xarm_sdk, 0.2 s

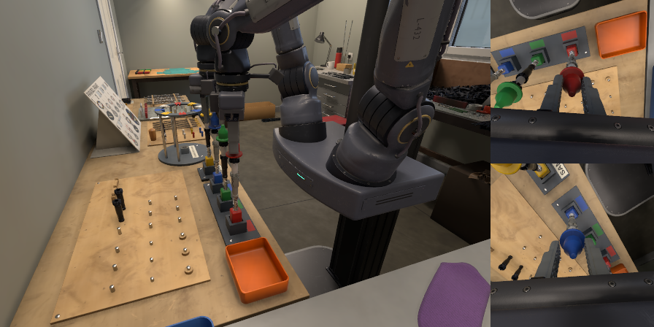R 376 -104 1005, 0 0 -100, -87 50 1, 33. L 378 95 1005, 0 0 -100, 34 94 0, 26. Base. Camera 531 612 1230, -29 -84 -45, -94 33 0
right.set_servo_cartesian([376.2, -103.9, 1005.1, 179.7, 0.1, -120.1])
right.set_gripper_position(255)
left.set_servo_cartesian([377.9, 95.1, 1004.9, -180.0, -0.2, 160.1])
left.set_gripper_position(198)
base.move(0.0, 0.0, 0.0)

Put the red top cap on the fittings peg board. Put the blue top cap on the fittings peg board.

right.set_servo_cartesian([376.1, -104.6, 1005.1, 179.8, 0.1, -116.7])
right.set_gripper_position(139)
left.set_servo_cartesian([377.8, 95.4, 1005.4, -179.9, -0.2, 163.3])
left.set_gripper_position(114)
base.move(0.1, 0.0, 0.0)
